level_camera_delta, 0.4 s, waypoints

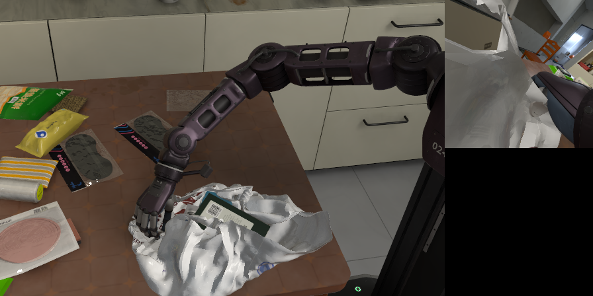R -84 927 786, 7 98 -21, -58 -13 -80, 16, tips 13 27 103, 18 56 106, 3 56 105, -11 56 102, -24 58 92. Base. Camera 1720, 4 65 76, 100 -6 0

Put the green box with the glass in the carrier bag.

R515504525501515500512t498487502i500500500r500500500l501500500 B500500500
